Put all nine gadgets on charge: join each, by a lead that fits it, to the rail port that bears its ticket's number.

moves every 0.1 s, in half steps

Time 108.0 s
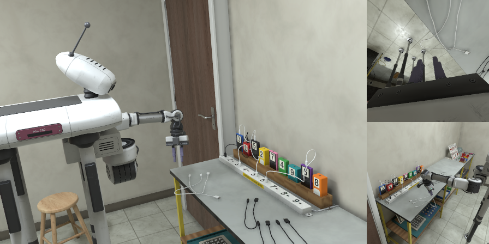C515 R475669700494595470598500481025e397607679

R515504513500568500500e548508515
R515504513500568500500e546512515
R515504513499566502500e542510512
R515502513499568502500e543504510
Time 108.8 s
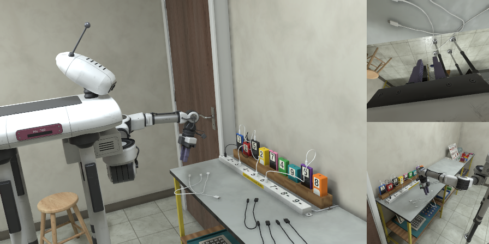C515 R481670706471595486542500409025e414609684

R514504515501568503500e523494501
R517504514501568503500
R516502516501568503500
R518502516501568503500
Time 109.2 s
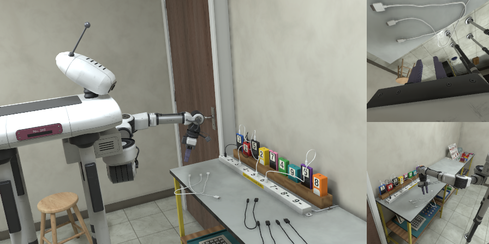C515 R484670709466594501496500400028e418609684

R518504516501568503500e509492499
R520504517501566503500
R521504519503566503500
R523504520503568503500
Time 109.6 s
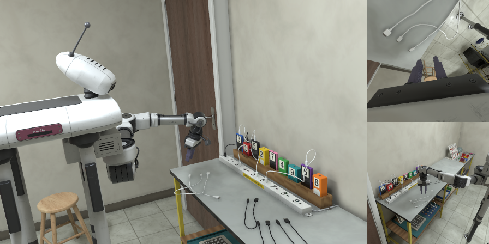C515 R488671713469593518451500413028e419608684

R525504521504568506500e501492498
R526504523506566506500
R528504524509566505500
R531506527509566505503
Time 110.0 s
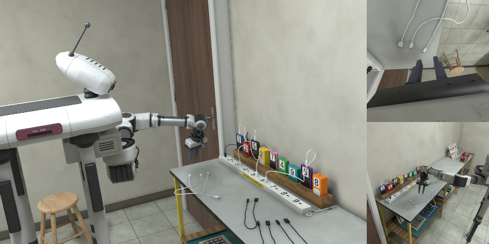C515 R493672717477591534417500444028e419607684

R538506533513566504500e494496498
R544508539519564506504
R554514547528560505500
R564526555533556502500
